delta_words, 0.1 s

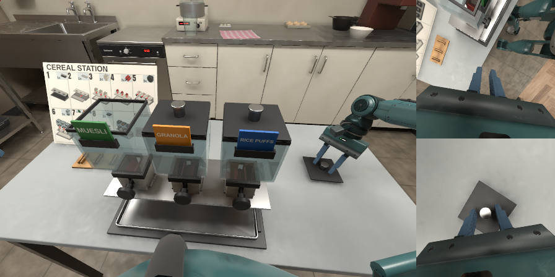R 385 455 373, -27 94 -19, -60 -1 80, 41. L -312 183 161, 16 99 4, 19 1 -98, 18. Base. Camera 484, 0 67 74, 100 0 0

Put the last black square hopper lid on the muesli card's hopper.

R close 23
